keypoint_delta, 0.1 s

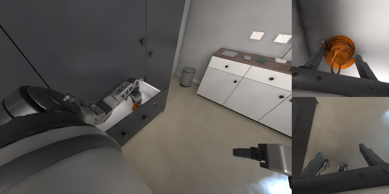R 304 305 89, 14 91 38, 94 0 -33, 94. L -72 577 547, 6 100 0, -57 3 82, 78. Base. Head 44 42. Camera 624, 0 67 74, 100 0 0

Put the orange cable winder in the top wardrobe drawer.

R500500500 L499500500507500491495501507 B500500500 E499500
